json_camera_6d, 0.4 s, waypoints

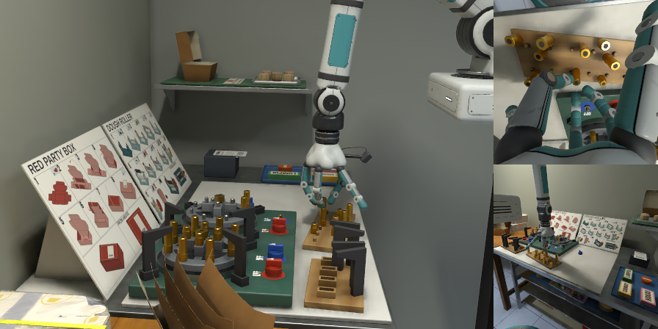R 195 90 1483, -2 97 24, -90 9 -43, 23, tips 0 -19 147, 113 -37 129, 12 16 147, -11 16 147, -112 -36 130. Base. Camera 525, 2 -97 -24
{"arm": {"position": [0.195, 0.090, 1.483], "rotation": [0.437, 0.223, -0.872, -0.899, 0.086, -0.429], "gripper": 0.023, "thumb": [0.000, -0.019, 0.147], "index": [0.113, -0.037, 0.129], "middle": [0.012, 0.016, 0.147], "ring": [-0.011, 0.016, 0.147], "little": [-0.112, -0.036, 0.130]}, "base": [0.000, 0.000, 0.000]}

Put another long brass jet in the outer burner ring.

{"arm": {"position": [0.194, 0.106, 1.486], "rotation": [0.437, 0.223, -0.872, -0.899, 0.086, -0.429], "gripper": 0.023, "thumb": [0.000, -0.018, 0.147], "index": [0.113, -0.036, 0.129], "middle": [0.011, 0.015, 0.147], "ring": [-0.011, 0.016, 0.147], "little": [-0.114, -0.037, 0.128]}, "base": [0.000, 0.000, 0.000]}
